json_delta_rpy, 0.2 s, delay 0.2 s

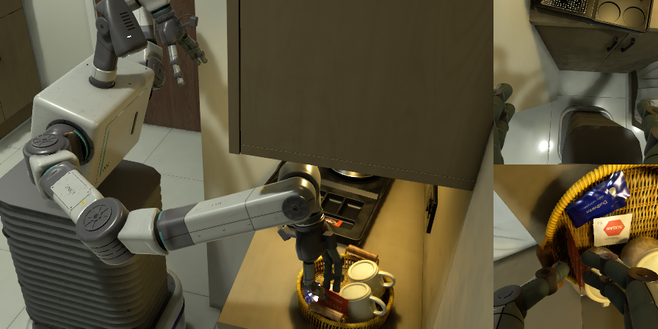R 805 -390 966, 32 -13 -94, 36 93 0, 13, tips 0 -16 145, 12 14 147, -12 15 147. L 330 123 1155, 42 0 -91, 0 -100 0, 126, tips 0 75 145, 12 -74 147, -12 -74 147. Camera 860 -1149 1751, -23 80 -55, 96 28 0

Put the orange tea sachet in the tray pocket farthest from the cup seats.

{"right": {"position": {"x": 0.1, "y": -0.2, "z": -1.2}, "grip": 0.11}}
